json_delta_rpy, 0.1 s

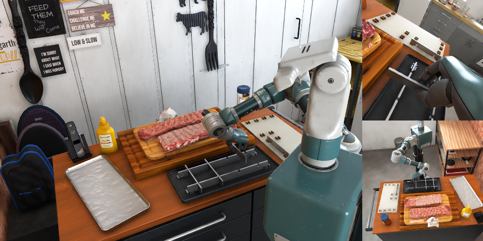R 467 -321 92, 14 -17 -98, -42 -90 10, 0, tips 15 39 124, 23 54 125, 6 54 125, -10 43 56, -22 42 51. Base. Camera -113 578 826, 61 -63 -48, -74 -67 -8

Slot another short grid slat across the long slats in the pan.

{"arm": {"position": {"x": -2.0, "y": 7.7, "z": -8.0}, "rotation": {"roll": -0.1, "pitch": 0.0, "yaw": 0.2}}}
